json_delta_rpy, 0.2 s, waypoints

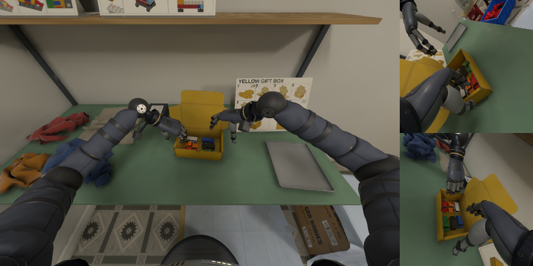R 515 -94 180, 6 7 -100, 65 75 10, 96, tips 15 -9 124, 21 102 125, 4 104 125, -12 103 121, -28 101 104. L 551 117 95, 21 -2 -98, 12 99 0, 36, tips 15 -21 124, 21 -73 126, 4 -72 125, -12 -73 121, -28 -75 110. Base. Head 0 46. Camera 131 0 575, 70 0 -72, 0 -100 0

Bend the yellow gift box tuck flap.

{"right": {"position": {"x": 1.5, "y": -6.3, "z": 14.0}, "rotation": {"roll": -0.5, "pitch": -0.5, "yaw": -7.5}, "grip": 0.77, "thumb": {"thumb_x": 0.1, "thumb_y": 13.5, "thumb_z": 0.2}, "index": {"index_x": 0.0, "index_y": -13.0, "index_z": 0.0}, "middle": {"middle_x": 0.0, "middle_y": -12.0, "middle_z": 0.0}, "ring": {"ring_x": 0.0, "ring_y": -12.0, "ring_z": 0.0}, "little": {"little_x": 0.0, "little_y": -8.0, "little_z": 4.0}}, "left": {"position": {"x": -0.2, "y": 0.1, "z": 0.1}, "thumb": {"thumb_x": 0.0, "thumb_y": 0.1, "thumb_z": 0.0}, "index": {"index_x": -0.6, "index_y": 0.5, "index_z": 0.0}, "ring": {"ring_x": 0.0, "ring_y": 0.3, "ring_z": 0.8}, "little": {"little_x": 0.0, "little_y": -0.2, "little_z": 0.0}}}
